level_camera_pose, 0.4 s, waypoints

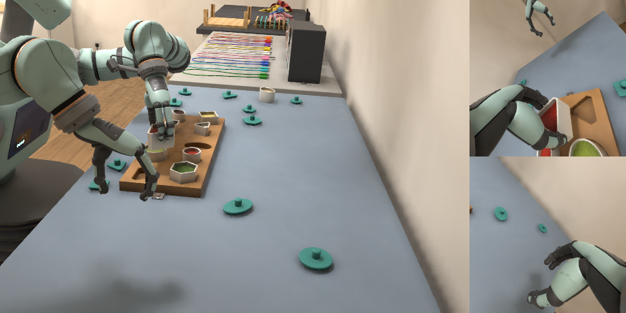R -146 321 561, 0 100 0, 100 0 -9, 49, tips 13 9 105, 17 70 105, 4 71 105. L -148 354 876, -1 100 1, -51 -1 86, 46, tips 13 -11 105, 19 -69 105, 3 -69 105. Base. Camera 463, 2 42 91, 100 -5 0
R463580390500600500600500491049t500500500i500500500m500500500 L463588469499600501449499586046t500500500i500500500m500500500 B500500500

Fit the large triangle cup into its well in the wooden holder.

R463580390500600500600500491050t500499500i500501500m500499500 L457598459500600500458500591031t504462488i499526494m500515497
